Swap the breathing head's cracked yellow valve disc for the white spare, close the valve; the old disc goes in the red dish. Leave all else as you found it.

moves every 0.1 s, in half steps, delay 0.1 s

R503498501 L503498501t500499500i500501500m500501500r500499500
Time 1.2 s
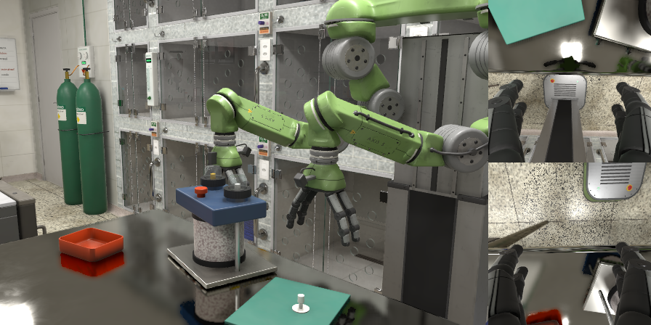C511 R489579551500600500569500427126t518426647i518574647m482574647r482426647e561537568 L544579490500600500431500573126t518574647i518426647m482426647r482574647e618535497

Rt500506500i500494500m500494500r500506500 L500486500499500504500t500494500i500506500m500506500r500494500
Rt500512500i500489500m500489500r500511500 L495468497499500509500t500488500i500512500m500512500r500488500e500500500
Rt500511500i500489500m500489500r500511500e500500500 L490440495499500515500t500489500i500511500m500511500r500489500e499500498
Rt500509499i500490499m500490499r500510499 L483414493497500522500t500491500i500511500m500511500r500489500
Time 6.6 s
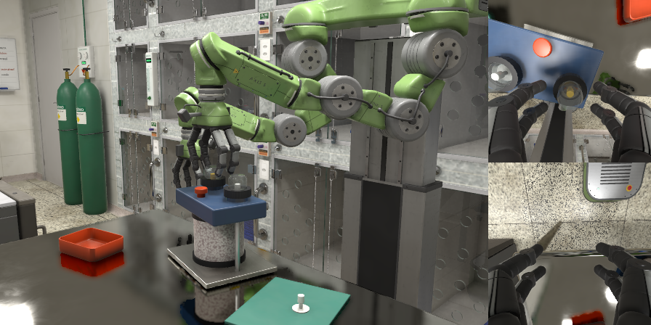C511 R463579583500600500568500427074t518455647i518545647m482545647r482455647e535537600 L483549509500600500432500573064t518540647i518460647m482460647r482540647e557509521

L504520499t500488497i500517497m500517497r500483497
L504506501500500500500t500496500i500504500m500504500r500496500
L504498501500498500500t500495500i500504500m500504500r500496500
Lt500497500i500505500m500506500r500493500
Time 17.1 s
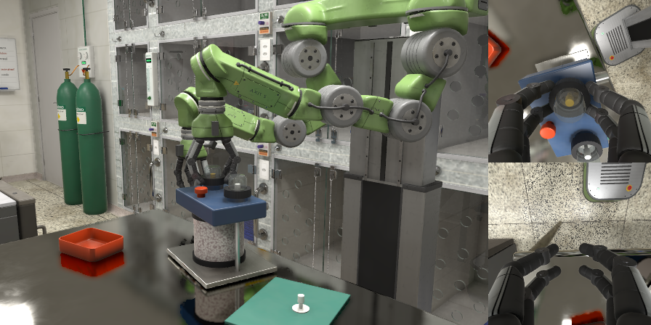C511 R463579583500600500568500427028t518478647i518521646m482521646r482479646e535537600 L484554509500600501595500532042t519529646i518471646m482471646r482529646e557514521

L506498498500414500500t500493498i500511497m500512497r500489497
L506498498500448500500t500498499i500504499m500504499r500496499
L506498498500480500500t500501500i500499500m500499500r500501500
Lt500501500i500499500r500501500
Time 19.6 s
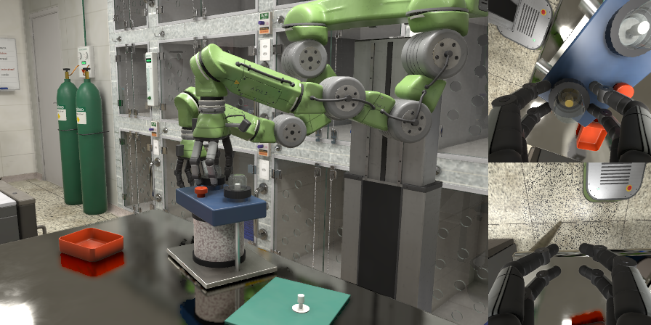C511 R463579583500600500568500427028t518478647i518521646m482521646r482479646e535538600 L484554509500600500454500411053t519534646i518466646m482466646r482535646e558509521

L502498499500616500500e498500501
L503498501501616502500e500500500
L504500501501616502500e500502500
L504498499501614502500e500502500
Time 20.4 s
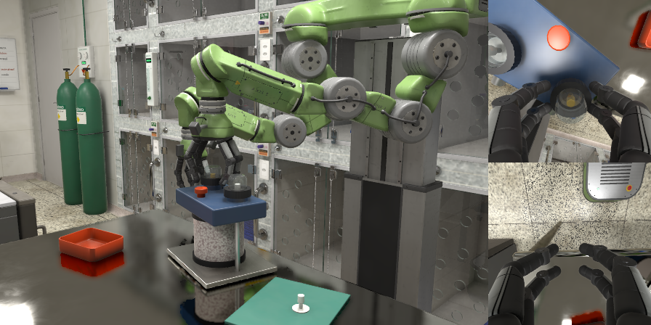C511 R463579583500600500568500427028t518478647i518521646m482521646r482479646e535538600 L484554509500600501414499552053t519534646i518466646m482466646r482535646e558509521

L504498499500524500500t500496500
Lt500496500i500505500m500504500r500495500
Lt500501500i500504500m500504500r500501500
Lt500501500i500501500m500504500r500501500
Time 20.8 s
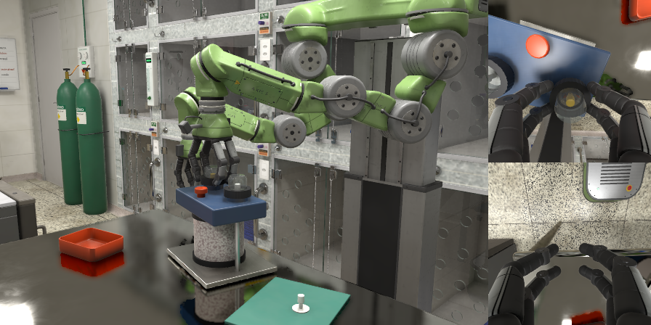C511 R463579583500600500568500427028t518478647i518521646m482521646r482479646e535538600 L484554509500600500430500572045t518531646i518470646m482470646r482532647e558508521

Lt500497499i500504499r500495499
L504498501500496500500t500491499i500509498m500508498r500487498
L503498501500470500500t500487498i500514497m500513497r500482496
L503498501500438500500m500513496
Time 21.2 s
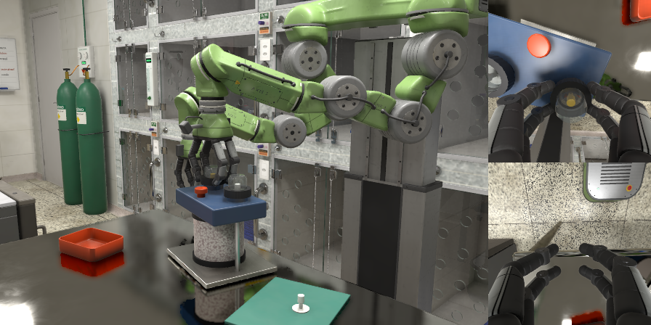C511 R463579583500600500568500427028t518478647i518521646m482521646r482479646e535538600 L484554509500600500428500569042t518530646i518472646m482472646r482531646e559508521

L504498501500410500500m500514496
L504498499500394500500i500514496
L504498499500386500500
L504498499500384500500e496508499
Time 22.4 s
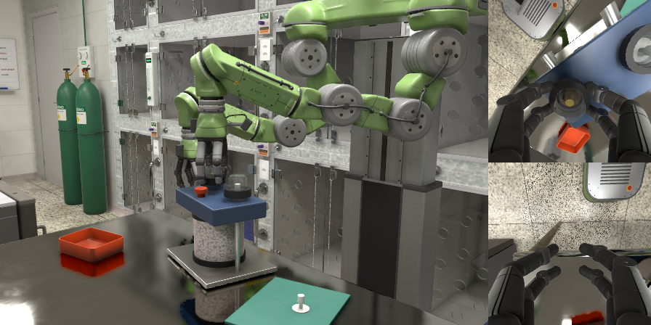C511 R463579583500600500568500427028t518478647i518521646m482521646r482479646e535537600 L484554509500600500500500400041t519529647i518472646m482471646r482529646e557513521

L506498498500384500500e497498499
L505498496500384500500e496498499
L506498498500384500500e497498499
L506498498500384500500e496500499
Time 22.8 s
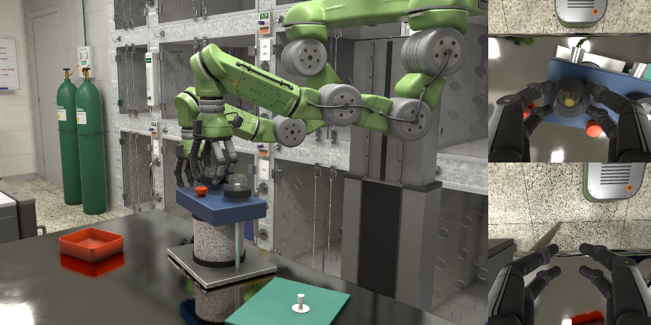C511 R463579583500600500568500427028t518478647i518521646m482521646r482479646e535537600 L484554509500600500574500432041t519528647i518471646m482471646r482529646e557513521

L504498499500384500500e496500499
L506498498500384500500e497500499
L506498498500384500500e497496499
L506498498500384500500r500487497
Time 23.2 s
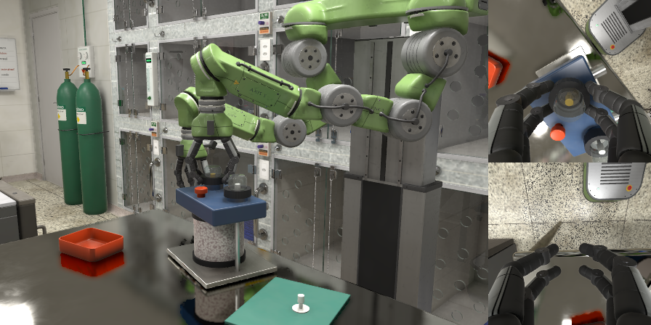C511 R463579583500600500568500427028t518478647i518521646m482521646r482479646e535537600 L484554509500600501600500509041t519528647i518471646m482471646r482529646e557513521

L506498498500396500500e493512498
L506498498500412500500t500493498i500512497m500513497r500490498
L506498498500444500500t500497499i500505499m500505499r500496499
L506498498500476500500t500501500i500499500m500499500r500501500
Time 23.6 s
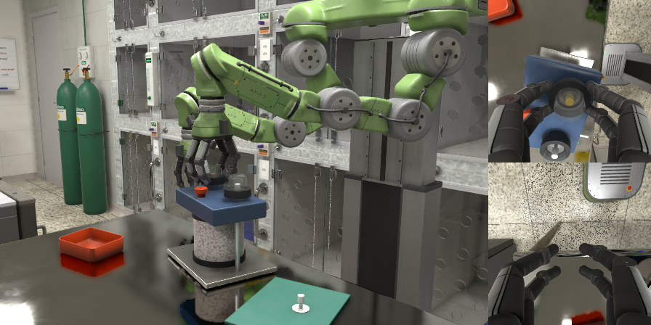C511 R463579583500600500568500427028t518478647i518521646m482521646r482479646e535537600 L484554509500600501571500571042t519529647i518471646m482471646r482529646e556515521

L506498498500494500500t500501500i500499500r500501500
Lt500501500i500498500m500498500r500501500
Lt500502500i500498500m500498500r500502500
L504500499t500504500i500496500m500496500r500504500
Lt500504500i500495500m500497500r500503500
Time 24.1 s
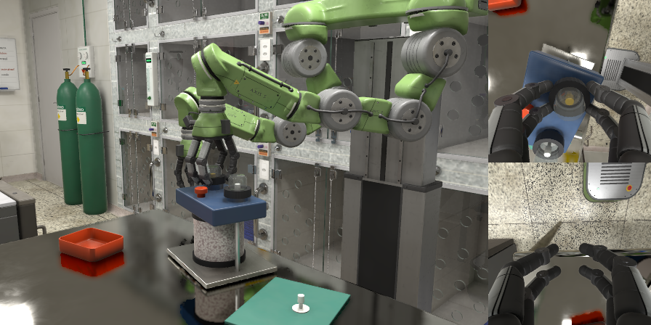C511 R463579583500600500568500427028t518478647i518521646m482521646r482479646e535537600 L484553509500600501566500575046t519531647i518469646m482469646r482531646e556516520

L504498499500504500500
L503498501500530500500i500499500
L503498501500564500500m500499500r500501500
L503498501500592500500
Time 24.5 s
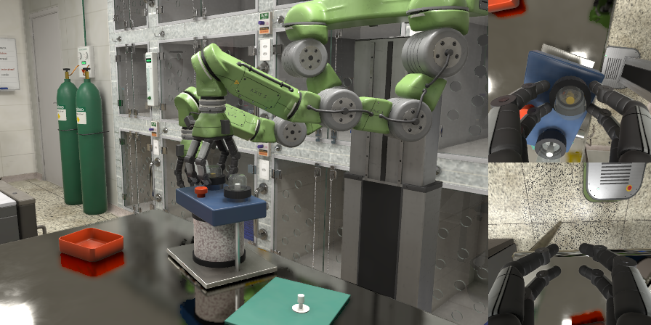C511 R463579583500600500568500427028t518478647i518521646m482521646r482479646e535537600 L484554509500600501572499569054t519535647i518464646m482466646r482534646e556515520

L504498501501608502500
L504498501501614502500
L504500499500616500500
L504498499500616500500
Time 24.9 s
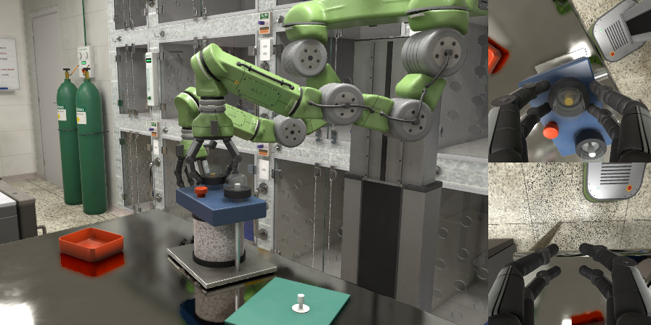C511 R463579583500600500568500427028t518478647i518521646m482521646r482479646e535537600 L484554509500600501600500504054t519535647i518465646m482466646r482535646e557512521

L502498499500616500500
L503498501501614502500e500494500
L503498501501614502500
L504500501500616500500e500500500
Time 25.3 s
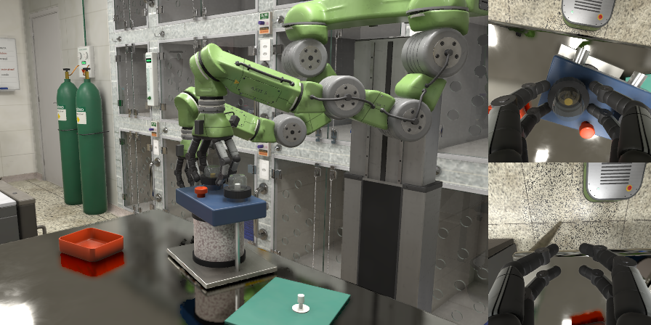C511 R463579583500600500568500427028t518478647i518521646m482521646r482479646e535538600 L484554509500600500570500428054t519535647i518465646m482466646r482535646e558508521

L504498499500616500500e497502499
L504498499500616500500e497504499
L504498499501616502500e500500500
L504498501501616502500e500500500
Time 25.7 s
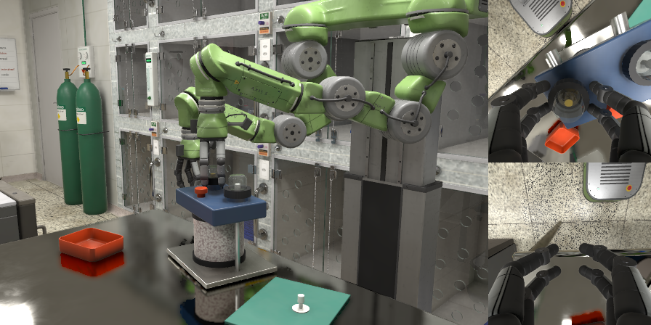C511 R463579583500600500568500427028t518478647i518521646m482521646r482479646e535538600 L484554509501600500494500400054t519535647i518465646m482466646r482535646e558509521

L504500501500616500500e498502501
L503498501498616501500e498502501
L502498499501616502500e500500500
L504498499501616502500e499500498
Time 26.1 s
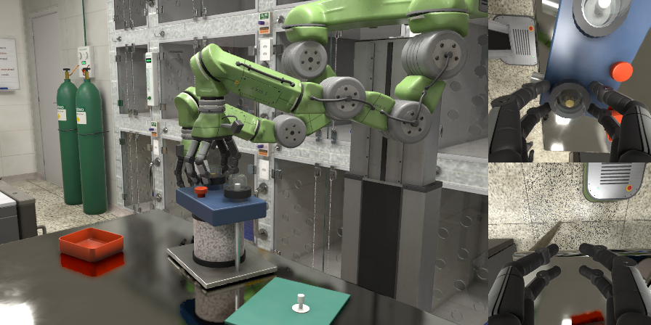C511 R463579583500600500568500427028t518478647i518521646m482521646r482479646e535538600 L484554509500600500422500438054t519535647i518465646m482466646r482535646e558509521

L504498499501616502500e499502498
L504498501500614500500e498502501
L504498501500614500500e498498501
Re497498499 L503498501501604502500e498502501
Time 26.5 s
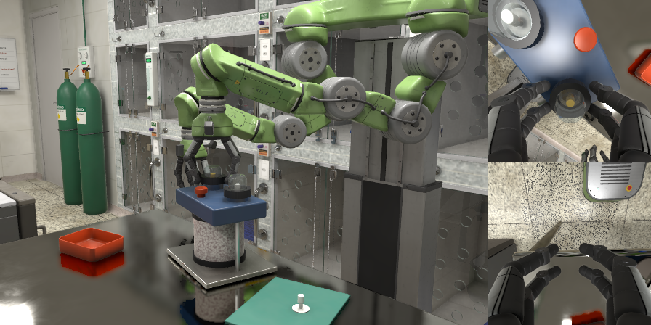C511 R463579583500600500568500427028t518478647i518521646m482521646r482479646e535538600 L484554509500600500401500516054t519535647i518465646m482466646r482535646e558509521

L503500501501588502500t499498500i500502500m500502500r500498500
L504500499500556500500t499495500i500507500m500505500r500495500
L504498499500524500500i500505500
Lt500495500i500505500m500504500r500495500
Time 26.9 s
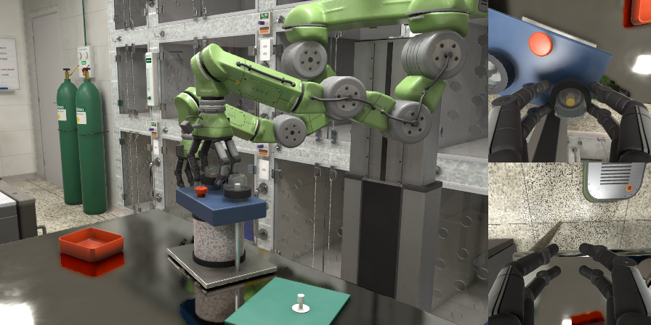C511 R463579583500600500568500427028t518478647i518521646m482521646r482479646e535538600 L484554509500600501429500570050t518533647i518467646m482467646r482533646e558508521

Lt500501500i500504500m500504500r500501500
Lt500501500i500505500m500504500r500501500
Lt500496499i500504499r500495499
L504498501500498500500t500490498i500508498m500508498r500488498
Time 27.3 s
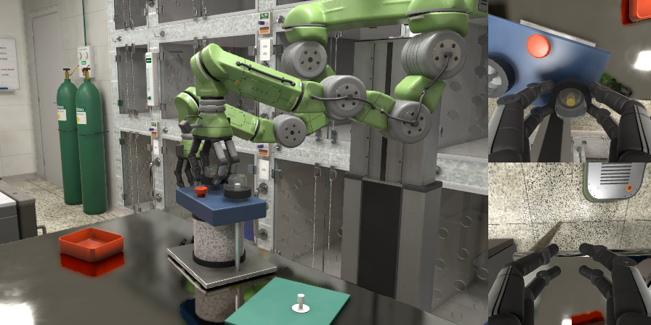C511 R463579583500600500568500427028t518478647i518521646m482521646r482479646e535538600 L484554509500600501430500571044t518532647i518472647m482471646r482533646e558508521

L503498501500476500500t500486497i500513497m500513497r500482496
L503498501500446500500i500513497
L504498499498416501500t500489497m500513496
L504498499498396501500i500514496m500514496
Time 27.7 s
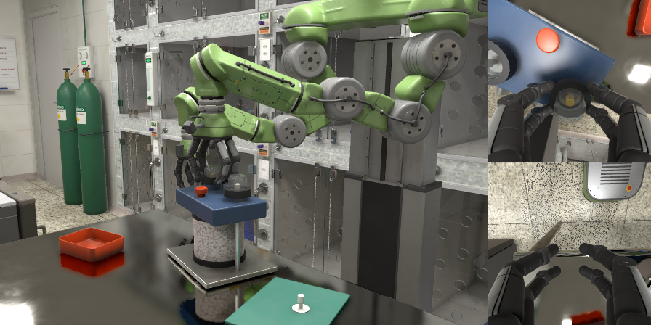C511 R463579583500600500568500427028t518478647i518521646m482521646r482479646e535538600 L484554509500600500414500551041t518529647i518472646m482472646r482529646e558509521

L504498499500386500500
L504498499500384500500e497506497
L504498499500384500500
L504498499500384500500e496500499
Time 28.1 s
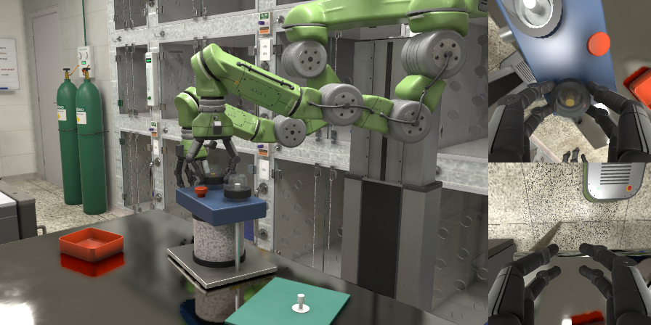C511 R463579583500600500568500427028t518478647i518521646m482521646r482479646e535538600 L484554509500600500404500473041t518529646i518472646m482472646r482529646e557513521

L504498499500384500500e496496499
L504498499500384500500e496496499
L504498499500384500500e496496499
L503498497500384500500e496498499
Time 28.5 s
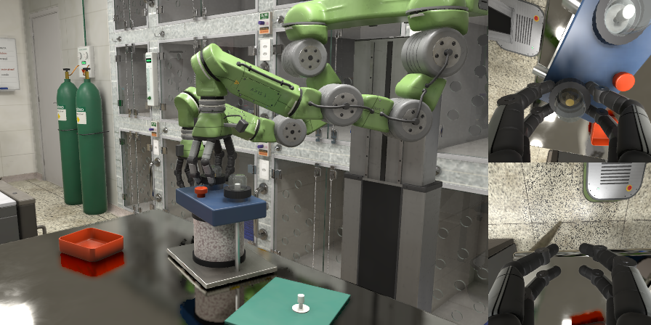C511 R463579583500600500568500427028t518478647i518521646m482521646r482479646e535537600 L484554509500600500455500410041t518529646i518472646m482472646r482529646e557513521

L503498497499384498500e496498499
L506498498499384498500e496498499
L504498499500386500500e497496499
L504498499500384500500e497498499
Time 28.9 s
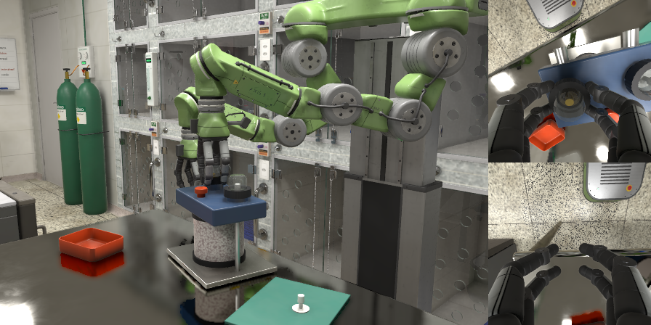C511 R463579583500600500568500427028t518478647i518521646m482521646r482479646e535537600 L484554509501600500536500407041t518528646i518472646m482471646r482529646e557513521

L506498498500384500500e496500499
L506498498500384500500e497498499
L506498498500384500500e497498499
L506498498500384500500e497498499
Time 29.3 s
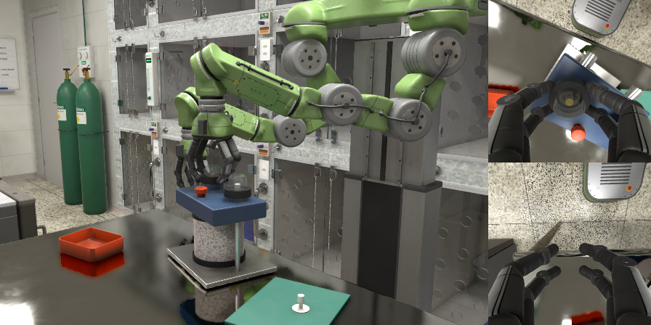C511 R463579583500600500568500427028t518478647i518521646m482521646r482479646e536537600 L484553509500600501593500464041t519528646i518471646m482471646r482528646e557513521

L506498498500384500500e496500499
L504498499500386500500e496502499
L504498499500400500500
L506498498500418500500
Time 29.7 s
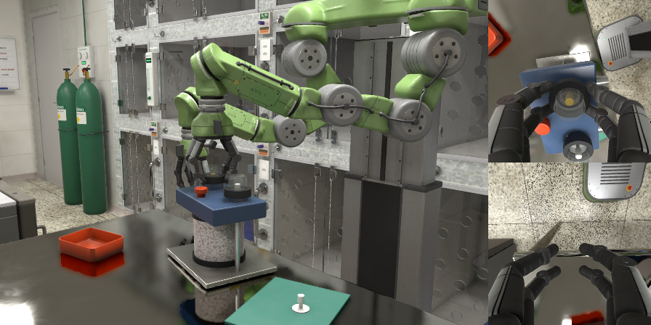C511 R463579583500600500568500427028t518478647i518521646m482521646r482479646e536537600 L484553509500600501590500544041t519528646i518471646m482471646r482529646e557513521

L506496498500442500500
L504492499500462500500
L504492499500482500500
L506496498500494500500
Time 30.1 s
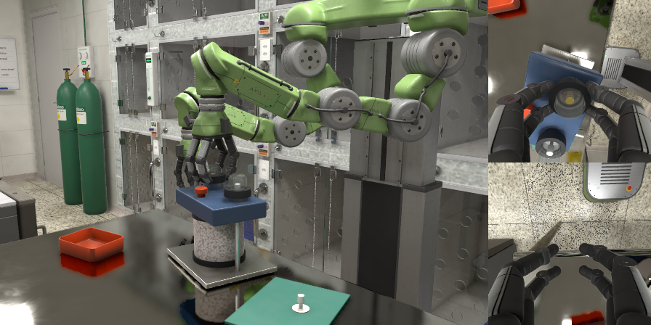C511 R463579583500600500568500427028t518478647i518521646m482521646r482479646e535537600 L484553509500600500567500574041t519528646i518472646m482471646r482529646e556515521

hold
hold
L503502501500498500500t500493498i500512497m500512497r500489498
L504504501t500497499i500505499m500505499r500496499
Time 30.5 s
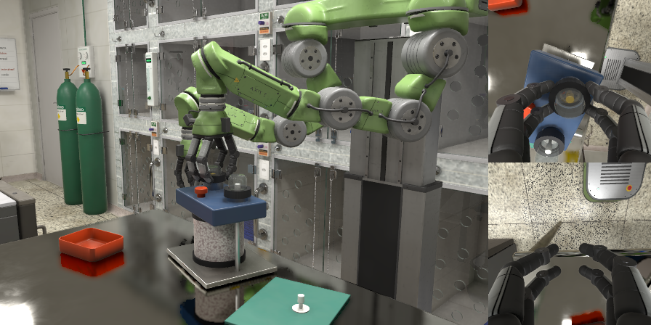C511 R463579583500600500568500427028t518478647i518521646m482521646r482479646e535537600 L484553509500600500566500575041t519528646i518472646m482471646r482529646e556515520

L504502499500498500500t500501500i500499500m500499500r500501500
Lt500501500
Lt500501500i500498500m500498500r500502500
Lt500502500i500498500m500497500r500502500
L504494501t500505500i500494500m500494500r500505500
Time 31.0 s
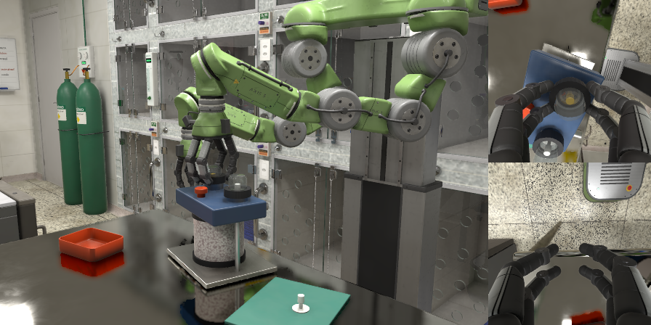C511 R463579583500600500568500427028t518478647i518521646m482521646r482479646e535537600 L484553509500600500565500576045t519531646i518470646m482470646r482531646e556515520

L504488501t499506500i500493500r500506500
L504478501500498500500i500495500r500504500
L502472499t500497500i500503500m500503500r500497500
L503478501t500490500i500511500m500509500r500490500
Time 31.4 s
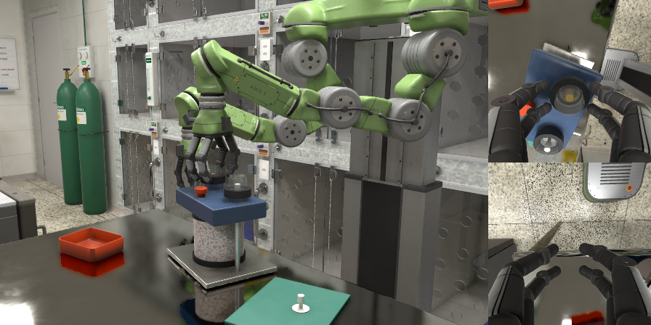C511 R463579583500600500568500427028t518478647i518521646m482521646r482479646e535537600 L484551509500600500565500576057t518536646i518464646m482465646r482536646e556514520

L503488501t500488500i500512500m500511500r500488500
Lt500488500i500512500m500511500r500488500
L504498499t500489500i500512500m500511500r500489500
Lt500489500i500512500m500511500r500489500
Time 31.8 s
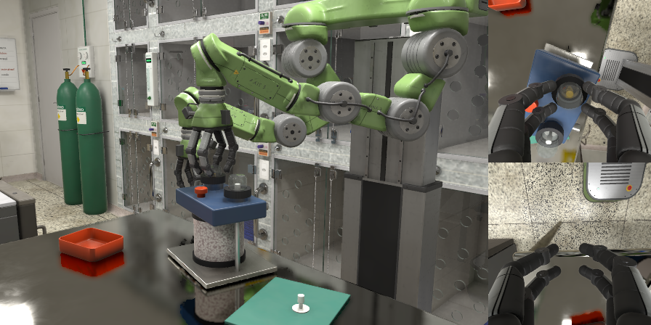C511 R463579583500600500568500427028t518478647i518521646m482521646r482479646e535537600 L484548509500600500565500576033t518524646i518475646m482475646r482524646e556512520

Lt500499500i500502500m500502500r500499500
Lt500497498i500505497m500504498r500496498
Lt500492496i500511494m500510495r500490495
Lt500490496i500514495m500513495r500486495
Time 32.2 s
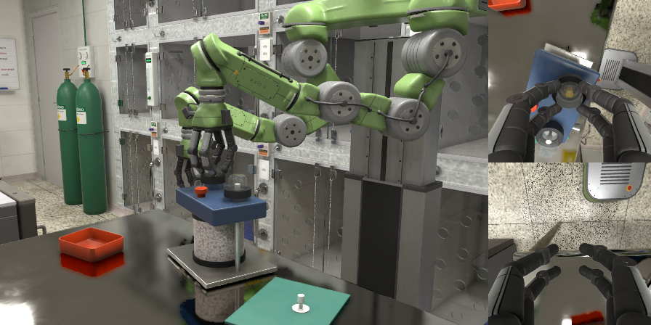C511 R463579583500600500568500427028t518478647i518521646m482521646r482479646e535537600 L484548509500600500565500576021t518519647i518481646m482481646r482518646e556511520

Lm500511496r500488495
Li500512496
Lr500489496
hold
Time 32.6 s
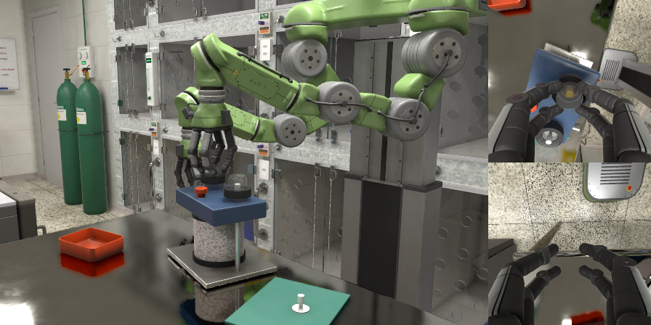C511 R463579583500600500568500427028t518478647i518521646m482521646r482479646e535537600 L484548509500600500565499576018t519517646i518483646m482484645r482516645e556512520

hold
L504492499500498500500
L504488499
L504488501500494500500
R503496497 L503490501501492502500
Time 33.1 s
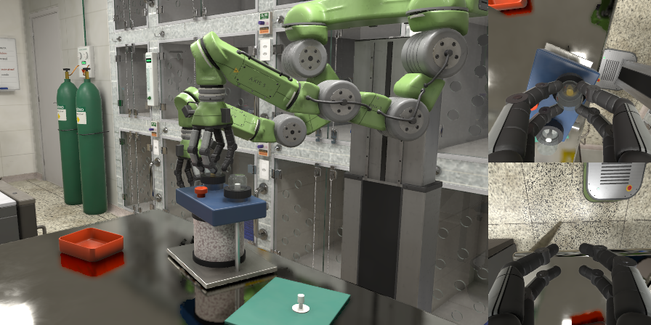C511 R463579583500600500568500427028t518478647i518521646m482521646r482479646e535537600 L484547509500600500564499577018t519517646i518483646m482484645r482516645e556511520

R499486484499498503500 L503488501501494502500
R495474466497498505500 L504486499500496500500
R489458442496496508500 L504468499
R487444422495494510500 L504450499500498500500
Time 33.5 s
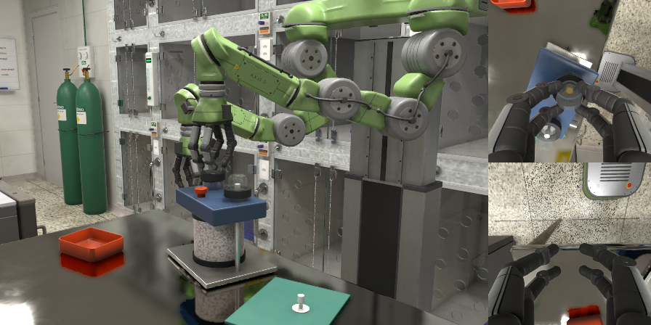C511 R462575578498600499569500428028t518478647i518521646m482521646r482479646e534537599 L484545509500600501560499580017t519516645i518483645m482484645r482516645e555510520

R487436410493494511500 L508446493
R495438407490494509500 L515454480499500503500
R505438406490492509500 L525466456497502505500
R517440404490492509500 L538474431496504508500
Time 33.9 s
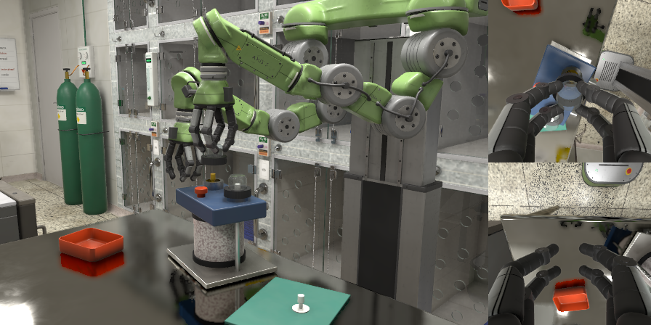C511 R459563559491599494572502431028t518478647i518521646m482521646r482479646e529533594 L485535506499600500560501580017t519516645i518483645m482484645r482516645e556501520

R529446404489492510500 L551482412496506508500
R538450405488490508500 L555484404494506508500e542502467
R542452404487490506500 L555486400496506508500i500512495m500508497e541500463
R544454405487490506500 L553490400497506505500t499491496i500514494m500511496r500487495e534498461
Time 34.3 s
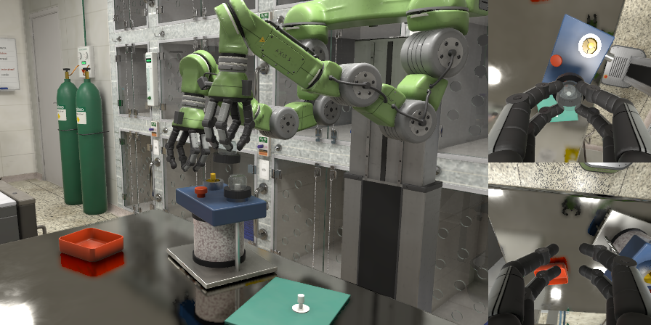C511 R464552539486598486577502436028t518478647i518521646m482521646r482479646e527530588 L494531487492600497563507577017t519516645i518483645m482484645r482516645e564501514

R549462406487490506500 L553496400498506501500t499493497i500512495m500508497r500489496e524500458
R551470407487490506500 L553500400499506498500t499492497i500513495m500510497r500488496
R554478408489492506500 L551502401499506496500t500493497i500512495m500509497r500490496
R553484417489492506500 L551502401501506496500i500512496
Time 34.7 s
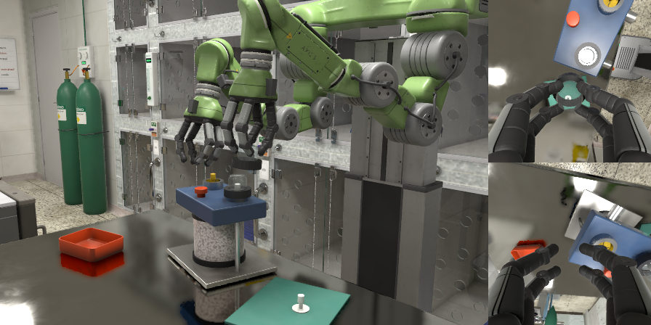C511 R474545519482596477581501441028t518478647i518521646m482521646r482479646e527530581 L505531466492600497566508574016t519516645i518484645m482484645r482516645e570501505

R543490437491494505500 L553502400501506496500
R530494458492496503500e505504484 L555504400501506496500
R516496480 L553504400501506496500t499492497i501513495m501510497r501488496
R507498496 L552502403501504496500
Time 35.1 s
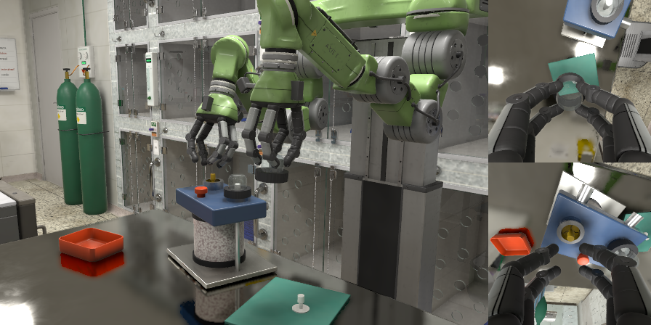C511 R482543506480594472583501444028t518478647i518521646m482521646r482479646e528531575 L516532445495600499570504571016t519516645i518483645m482484645r482516645e573498495

L550504403499504496500t499491496i501516493m501512495r501486494
L550504401499506496500t499489496i501518493m501515494r501484494
L549504406501506496500t499488495i501519492m501516493r501483493e502492436
L547502413501506496500i501518492m501515494r501483493e501494439
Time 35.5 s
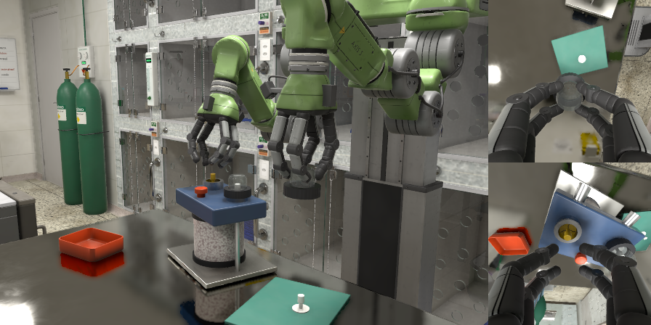C511 R482543505481594471583500444028t518478647i518521646m482521646r482479646e528531574 L526533424498600500573501569016t519516645i518484645m482485645r482515645e574495482

L537500433i501518492m501515494r501483493
L525498456497502499500
L511498482
Lt500493497i501511496m501508497r501490496
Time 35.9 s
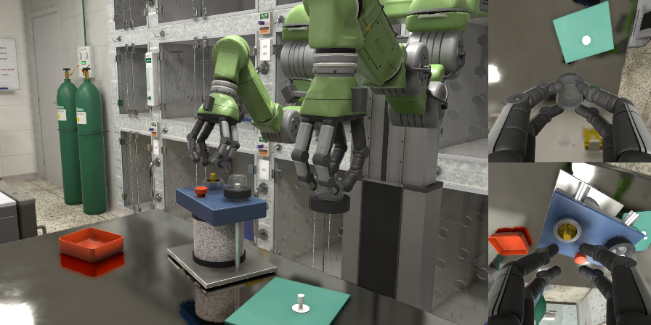C511 R482543505481594472583500444028t518478647i518521646m482521646r482479646e528531574 L533534410500600501574499567016t519516645i518484645m482485645r482515645e575493472

L499496504i501511496m501508497r501490496
Lm501508497r501490496
Li501512495m501509497r501490496
hold
L499500504
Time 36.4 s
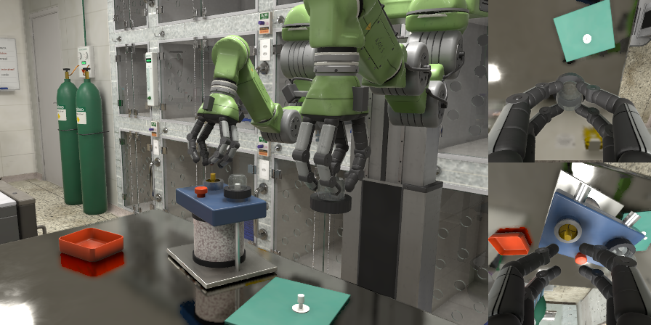C511 R482543506481594472583500444028t518478647i518521646m482521646r482479646e528531574 L533533410500600500574500567016t519516645i518483645m482484645r482516645e575493471

R499498504 L498498507
hold
hold
R501500504
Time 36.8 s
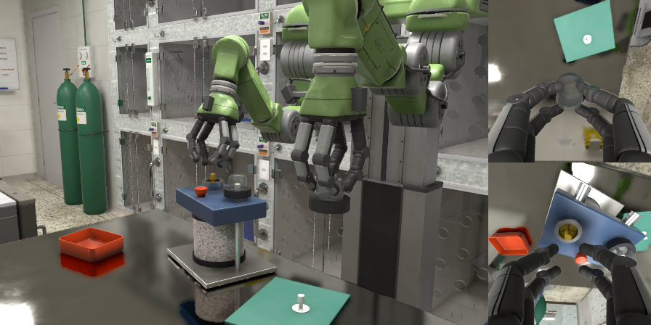C511 R482543506481594472583500444028t518478647i518521646m482521646r482479646e528531574 L532534410500600500574500567016t519516645i518483645m482484645r482516645e574493471

hold
R501506504t500501500
R501520504t500505499i500495499m500495499r500505499e504508507
R500532506t500504500i500497501m500497501r500503501e506512513
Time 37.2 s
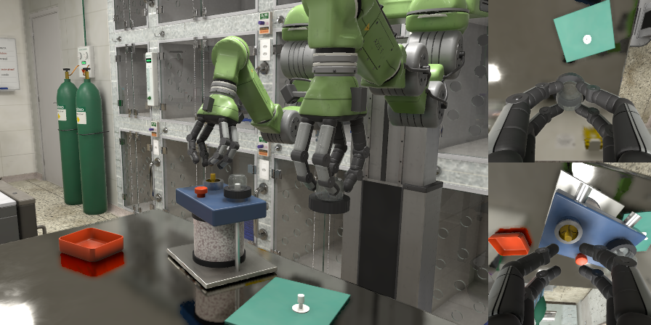C511 R482544506481594472583500444027t518478646i518521646m482521646r482479646e528532575 L532534410500600500574500567016t519516645i518483645m482484645r482516645e574493471

R499534504t500502500i500497500m500497500r500503500e505518509 Le497498497
R501526504i500500501m500500501r500500501
Rt500504500i500496500m500496500r500504500 Li501512496m501509497r501490496
R501502502 Li501512496m501509497r501490496
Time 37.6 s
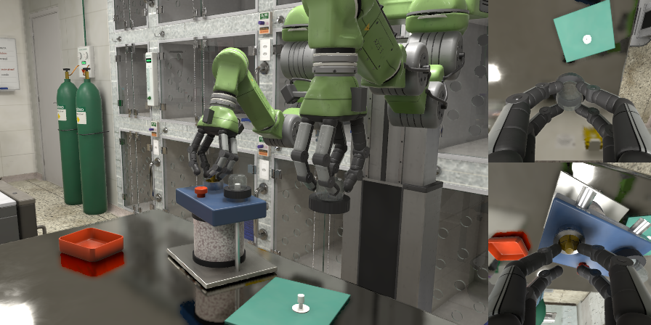C511 R482550506481594472583500444021t518482646i518518647m482518647r482482647e530535577 L532534410500600500574500567016t519516645i518483645m482484645r482516645e574493471

Rt500504500i500495500m500495500r500505500 Li501512496m501509497r501490496
Rt500504500i500495500m500495500r500505500 Li501512495m501509496r501490496
Rt500504500i500495500m500495500r500505500 Li501512495m501509496r501490496
Rt500501500i500499500m500499500r500501500 Li501512495m501509496r501490496
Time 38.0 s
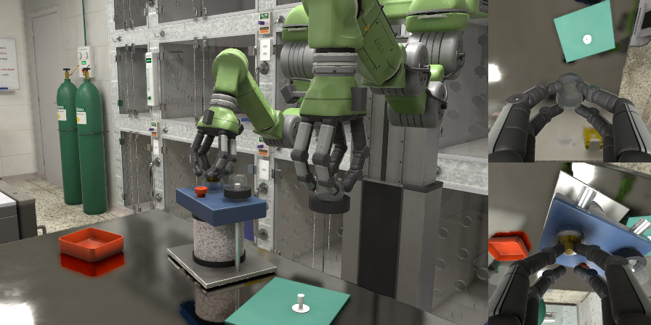C511 R482551506481594472583500444010t518487646i518513647m482513647r482487647e530535577 L532534410500600500574500567016t519516645i518483645m482484645r482516645e574493471

R501498504t500503499i500494498m500495498r500505498 Li501512495m501508497r501490496
Rt500506497i500489495m500491496r500509496 Li501512495m501508497r501489496
R501490502t500509496i500487494m500489495r500511495 Li501512495m501508497r501489496
R501474502 Lt499493498i502512496m502508497r502490496
